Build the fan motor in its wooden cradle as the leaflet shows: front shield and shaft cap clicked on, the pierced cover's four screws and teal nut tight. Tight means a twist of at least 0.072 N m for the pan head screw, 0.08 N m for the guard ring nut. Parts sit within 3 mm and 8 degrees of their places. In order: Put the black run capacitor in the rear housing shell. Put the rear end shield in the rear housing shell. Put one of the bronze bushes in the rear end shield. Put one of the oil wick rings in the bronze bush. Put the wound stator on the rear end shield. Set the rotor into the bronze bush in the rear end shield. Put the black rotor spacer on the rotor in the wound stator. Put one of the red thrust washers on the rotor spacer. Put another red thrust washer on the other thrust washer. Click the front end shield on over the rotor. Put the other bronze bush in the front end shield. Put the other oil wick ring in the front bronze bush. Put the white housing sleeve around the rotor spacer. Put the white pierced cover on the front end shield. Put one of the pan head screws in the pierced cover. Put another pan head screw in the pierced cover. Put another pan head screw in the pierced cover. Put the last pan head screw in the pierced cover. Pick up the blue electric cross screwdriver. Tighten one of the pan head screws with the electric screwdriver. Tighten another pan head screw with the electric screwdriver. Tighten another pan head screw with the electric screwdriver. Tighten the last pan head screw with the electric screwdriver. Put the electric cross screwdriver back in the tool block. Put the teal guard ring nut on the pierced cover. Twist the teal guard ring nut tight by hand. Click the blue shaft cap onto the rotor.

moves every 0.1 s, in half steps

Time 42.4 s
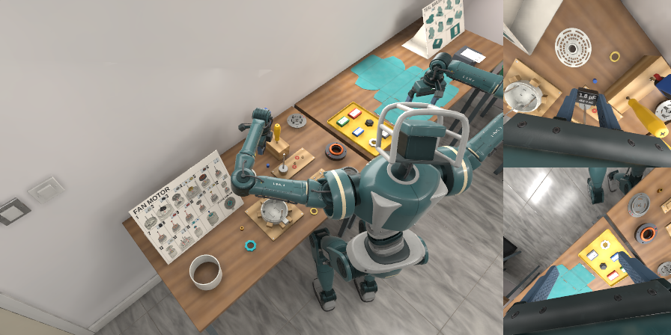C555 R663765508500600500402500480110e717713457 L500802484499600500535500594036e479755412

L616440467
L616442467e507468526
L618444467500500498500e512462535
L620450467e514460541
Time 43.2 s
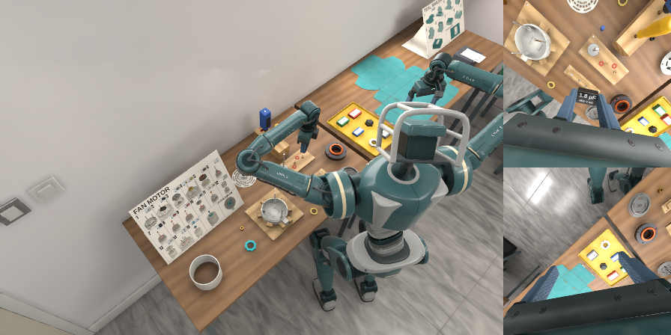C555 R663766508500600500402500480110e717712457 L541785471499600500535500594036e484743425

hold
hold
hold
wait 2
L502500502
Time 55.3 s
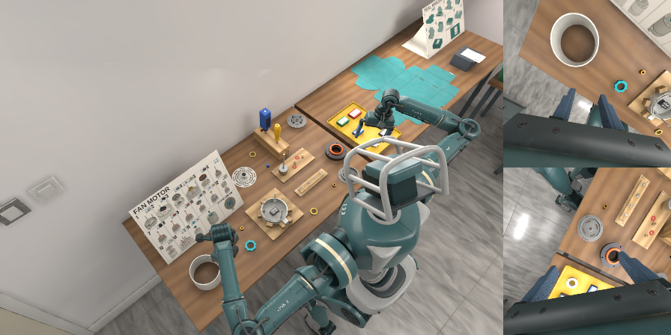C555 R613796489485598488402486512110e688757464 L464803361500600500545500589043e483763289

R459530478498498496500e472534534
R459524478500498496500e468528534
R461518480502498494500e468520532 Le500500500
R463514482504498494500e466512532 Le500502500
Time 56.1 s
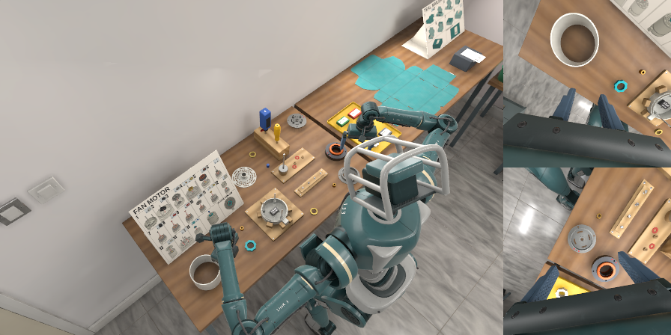C555 R598803481494600492400495507110e675763477 L464803360500600500545500589043e483763289

R481502491508496494500e475490517 Le500504500
R486502495508498494500e477492513
R490500497508498496500e483492511 Le500502500
R492500496e488492507 Le498496502
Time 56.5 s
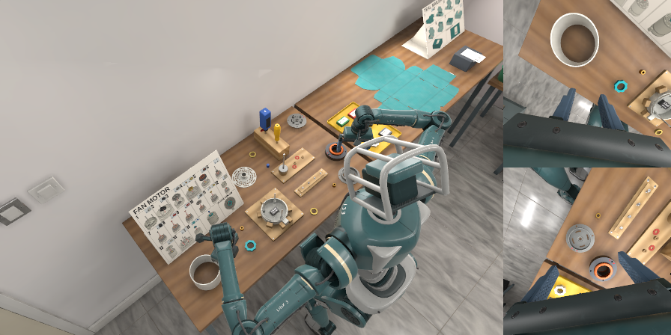C555 R595803480499600498400499505110e670761480 L463803360500600500545500589043e483764289

R494500496504500498500e490492505
Re494496500 Le500494500
hold
hold
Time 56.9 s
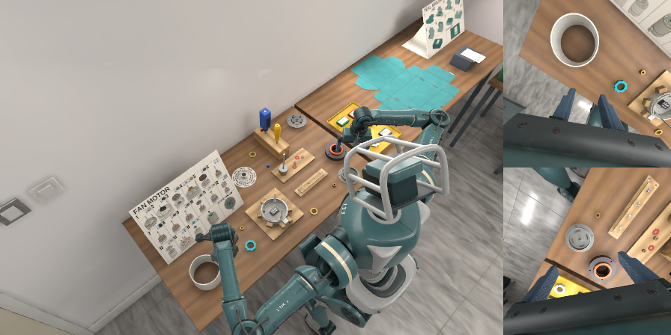C555 R594803480500600500400500505110e669760481 L463803361500600500545500589043e483763289

hold
hold
R506520498500508500488
R512546493500520500500
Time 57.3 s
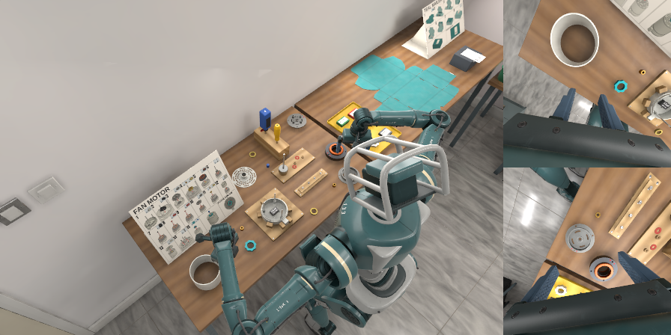C555 R594805480500600500400500507110e669761481 L463803361500600500545500589043e483763289

R519574489500540500500
R525592485500554500500
R523598487500556500500
R518590491500548500500
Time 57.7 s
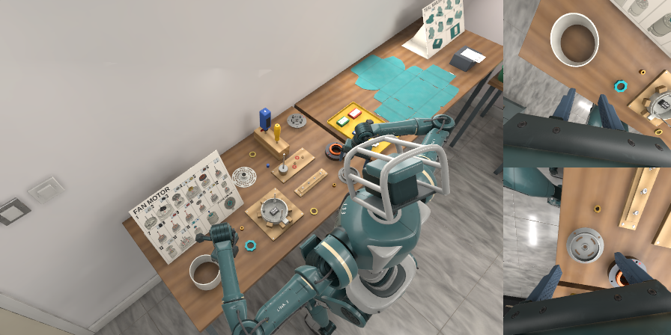C555 R599825477500600500410500544098e674764477 L464803361500600500545500589043e483763289

R510570495500530500500
R504546498500514500500
R500522498
hold
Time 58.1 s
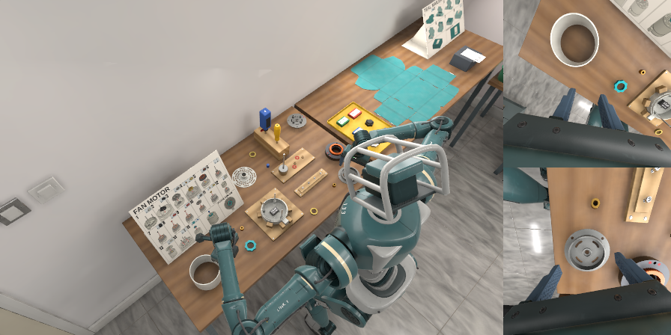C555 R600834476500600500415500553098e675766477 L463803361500600500545500589043e483763289

R500500500
hold
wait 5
R498518498500498498500
R496538496
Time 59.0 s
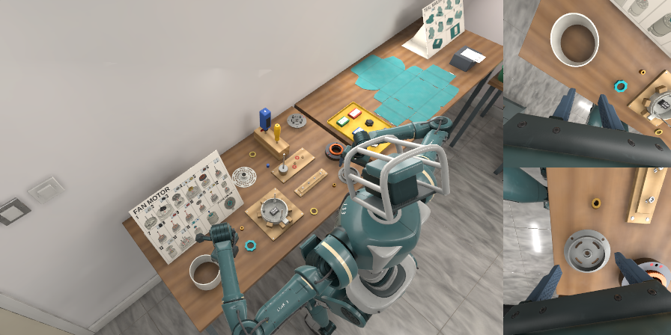C555 R600836476501600500414501552098e674766477 L464803360500600500545500589043e483763289

R496544496
R498536500502498500500
R500524500
R500514500500500500500
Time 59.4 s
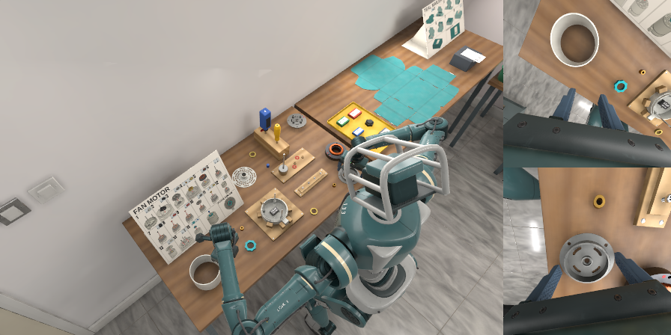C555 R599843475501600500414501551098e672769479 L463803361500600500545500589043e483763289

hold
hold
R500500500500500500460
R500500500500500500460
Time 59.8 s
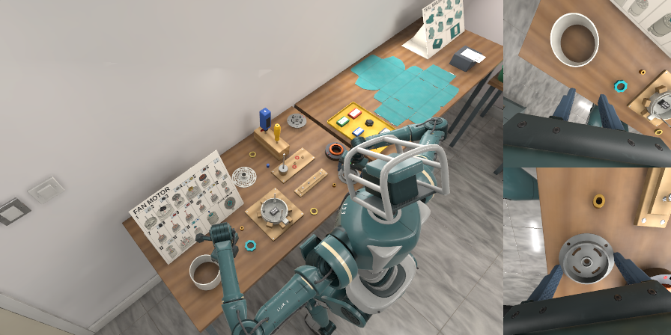C555 R599843476501600500414501551090e672769479 L463803361500600500545500589043e483763289

R500500500500500500460
R500500500500500500460
R500500500500500500460
R500500500500500500490
R500500500500500500490
R500500500500500500490
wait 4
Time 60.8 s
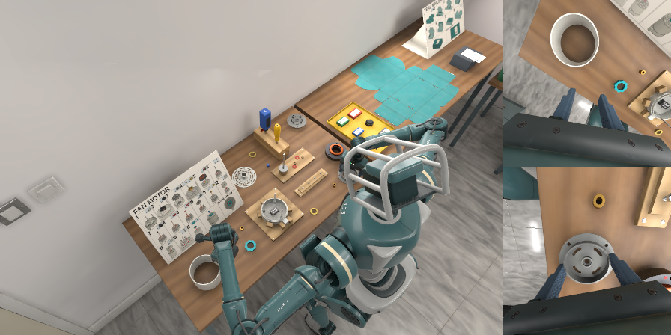C555 R599843476501600500414501551078e672769479 L463803361500600500545500589043e483763289

R498480498500502500500
R492458494500506500500
R463444480500518500500e469494520
R430444462500530500500e430496542
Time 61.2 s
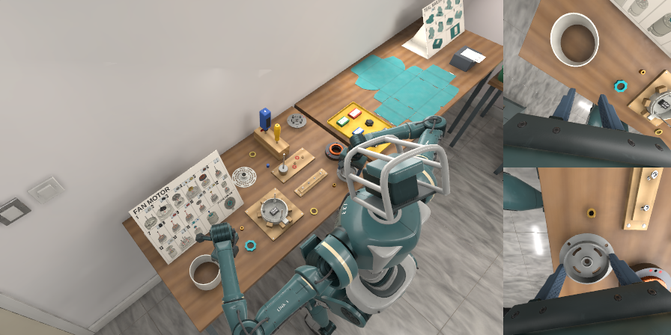C555 R594835473501600500419501559078e670768480 L464803360500600500545500589043e483763289

R407446451500542500500e399500552
R399450446500550500500e376506547
R393454442500556500500e362506540
R393460442500560500500e361502528
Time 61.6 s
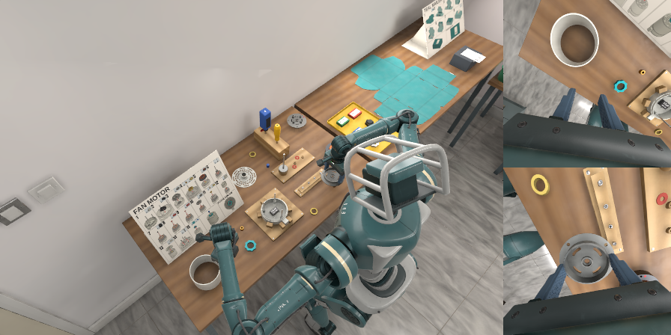C555 R572824461502600500446501584078e645769490 L464803361500600500545500589043e483763289

R391462442500564502500e361494514
R388462440500566502500
R388466440500566500500
R390468440500566500500
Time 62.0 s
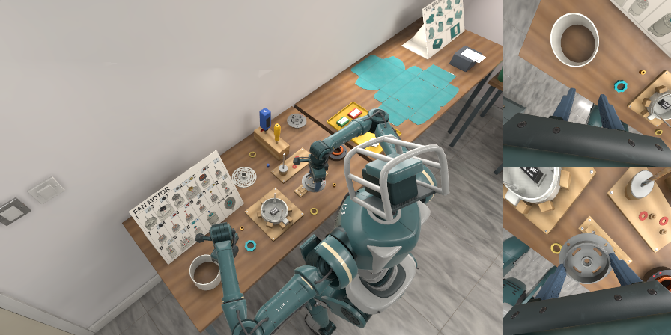C555 R549817449502600500491500600078e615767491 L463803361500600500545500589043e483763289

R390470440500564502500
R388472440500562502500
R386476440500560502500
R386480440500556502500
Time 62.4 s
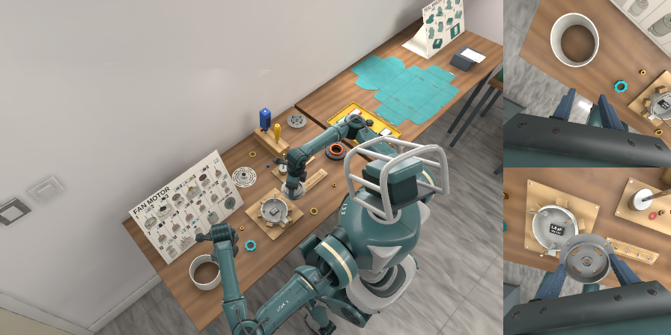C555 R525811436501600500535500594078e589764482 L463803361500600500545500589043e483763289

R393488442500548502500
R405500449500538502500
R438518469500524502500
R471532488
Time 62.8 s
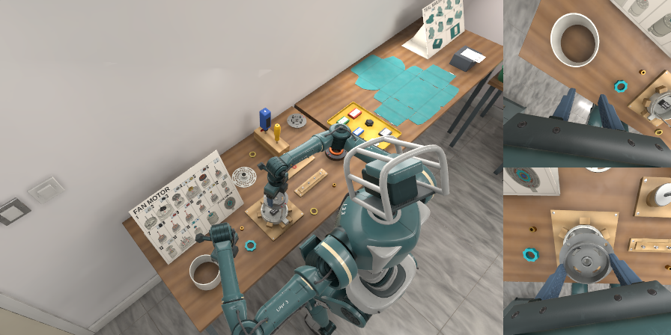C555 R509813426501600499556500583078e572763468 L463803360500600500545500589043e483763289

R492526500500502502500
R498510502500500502500
hold
hold
hold
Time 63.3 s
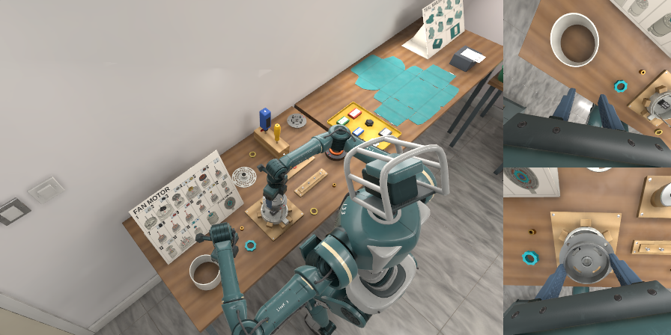C555 R509815427500600499556500583078e572765468 L463803361500600500545500589043e483763289

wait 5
R500502496
R500504492500502500500
R499506490
R500506492
